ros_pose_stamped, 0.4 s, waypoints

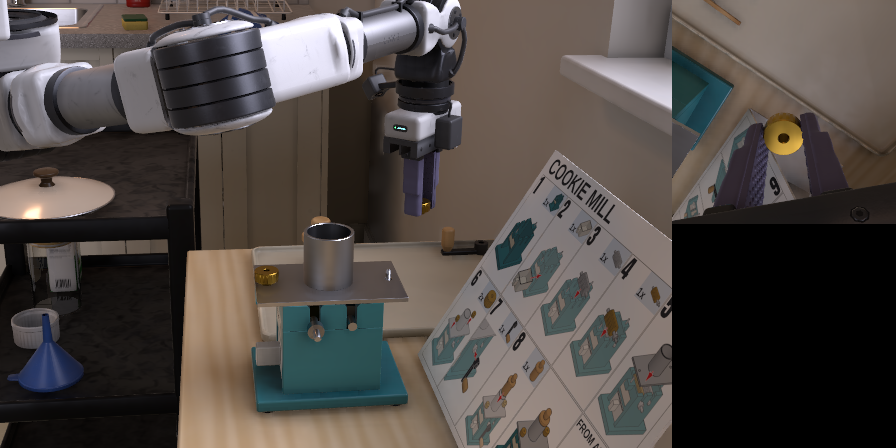R 697 -167 180, 1 0 -100, 88 47 1, 25. Base. Camera 87 -1064 554, 45 82 -35, 88 -47 2
pose: {position: {x: 0.6966, y: -0.1666, z: 0.1797}, orientation: {x: 0.515, y: 0.857, z: 0.002, w: 0.006}}
gripper: {position: 0.0251}
base: {forward: 0.0000, left: 0.0000, turn_left: 0.000}

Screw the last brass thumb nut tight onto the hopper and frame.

pose: {position: {x: 0.6256, y: -0.2213, z: 0.2013}, orientation: {x: 0.373, y: 0.928, z: 0.000, w: 0.003}}
gripper: {position: 0.0000}
base: {forward: -0.0007, left: 0.0003, turn_left: 0.000}
